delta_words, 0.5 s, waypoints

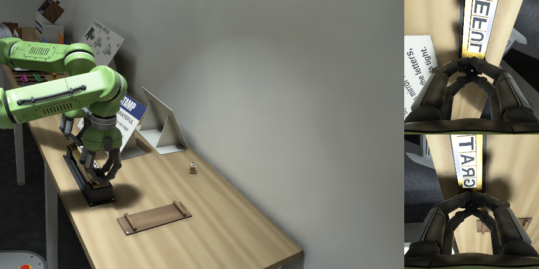R -178 529 764, -1 100 0, 85 1 53, 0, tips 19 -7 146, 18 5 146, -18 6 146, -18 -6 146. L -291 530 930, 0 100 0, -77 0 -64, 0, tips 20 4 145, 18 -8 146, -18 -2 144, -18 4 144. Base. Camera 600, 8 43 90, 98 -18 0

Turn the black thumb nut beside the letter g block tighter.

R left 1 tipaway 0 open 20t500490501i500513501m500511500r500488501 L left 1 up 1 near 1 tipaway 0 open 21t499515501i500490501m500483503r500514502 B500500500
